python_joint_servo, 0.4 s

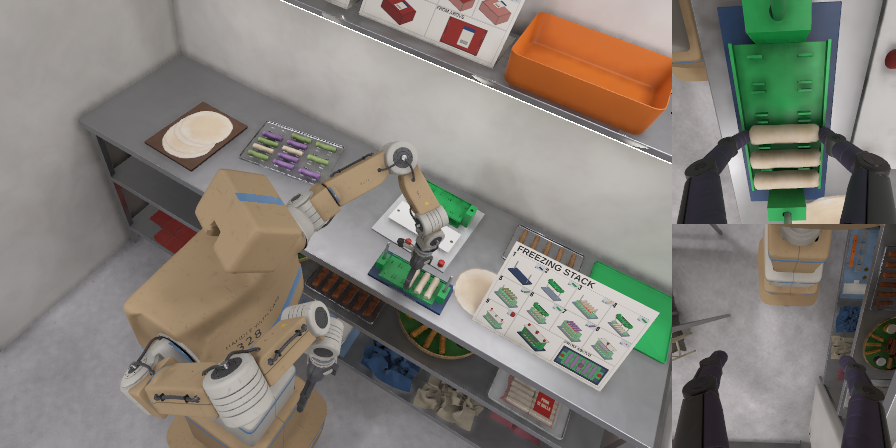R joints 136 -2 -103 107 -62 39 113, 283 -33 242, 0 0 -100, 0 100 0, 126, tips 0 -74 146, 0 74 147. L joints -45 121 9 103 -46 13 33, 317 513 41, 0 0 -100, 0 100 0, 76, tips 0 47 146, 0 -46 147. Torso joints 532. Base. Camera 467 -451 1414, -27 57 -78, 85 53 9
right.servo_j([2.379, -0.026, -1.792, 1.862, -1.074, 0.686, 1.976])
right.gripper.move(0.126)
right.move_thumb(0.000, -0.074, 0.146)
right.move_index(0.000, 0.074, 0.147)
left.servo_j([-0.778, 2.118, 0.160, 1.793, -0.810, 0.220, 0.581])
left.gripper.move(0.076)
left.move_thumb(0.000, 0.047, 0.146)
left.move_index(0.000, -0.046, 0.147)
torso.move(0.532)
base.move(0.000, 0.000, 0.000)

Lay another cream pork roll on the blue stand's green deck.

left.servo_j([-0.783, 2.115, 0.160, 1.794, -0.804, 0.214, 0.580])
left.gripper.move(0.073)
left.move_thumb(0.000, 0.045, 0.146)
left.move_index(0.000, -0.044, 0.147)
